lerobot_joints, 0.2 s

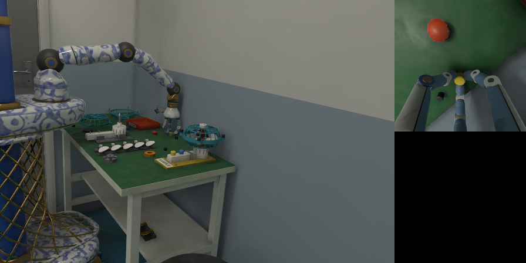R joints 28 73 3 56 -4 51 -14, 604 -266 16, 0 0 -100, 99 -17 0, 17, tips 0 -17 146, 13 8 146, -15 9 146. Torso joints 570. Base. Camera -723 -1313 509, 81 53 -27, 57 -82 9
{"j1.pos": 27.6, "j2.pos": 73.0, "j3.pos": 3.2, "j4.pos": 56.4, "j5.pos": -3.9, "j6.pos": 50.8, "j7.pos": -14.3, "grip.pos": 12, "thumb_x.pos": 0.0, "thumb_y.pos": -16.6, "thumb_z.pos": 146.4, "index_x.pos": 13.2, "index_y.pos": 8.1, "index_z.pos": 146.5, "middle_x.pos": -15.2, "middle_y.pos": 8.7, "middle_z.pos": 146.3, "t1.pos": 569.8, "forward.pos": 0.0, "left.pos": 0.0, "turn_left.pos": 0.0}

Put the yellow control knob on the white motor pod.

{"j1.pos": 27.6, "j2.pos": 73.0, "j3.pos": 3.2, "j4.pos": 56.4, "j5.pos": -3.9, "j6.pos": 50.8, "j7.pos": -14.3, "grip.pos": 2, "thumb_x.pos": 0.0, "thumb_y.pos": -10.3, "thumb_z.pos": 143.9, "index_x.pos": 5.5, "index_y.pos": 3.1, "index_z.pos": 143.3, "middle_x.pos": -8.3, "middle_y.pos": 4.8, "middle_z.pos": 143.0, "t1.pos": 569.8, "forward.pos": 0.0, "left.pos": 0.0, "turn_left.pos": 0.0}
